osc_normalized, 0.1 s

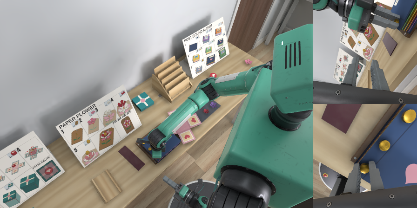R 430 -27 858, 0 -1 -100, 48 -88 1, 16. L 317 85 919, 99 -16 -3, -5 -15 -99, 23. Base. Camera 192 444 2068, 27 -52 -81, -88 -48 1

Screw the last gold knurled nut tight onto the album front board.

[-0.002, 0.002, 0.000, -0.001, -0.007, -0.329, 1.00, 0.000, 0.000, 0.000, 0.000, 0.000, 0.000, 0.57, 0.000, 0.000, 0.000]
